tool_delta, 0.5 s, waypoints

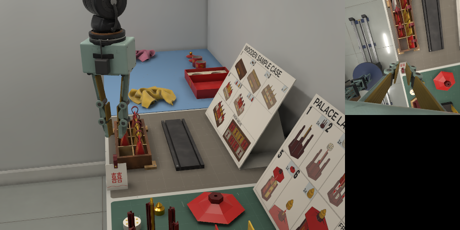R -167 491 1063, 0 100 0, 98 0 -20, 24. Camera 651, -1 40 92, 100 3 0

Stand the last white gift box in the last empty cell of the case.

R463506515500500463500
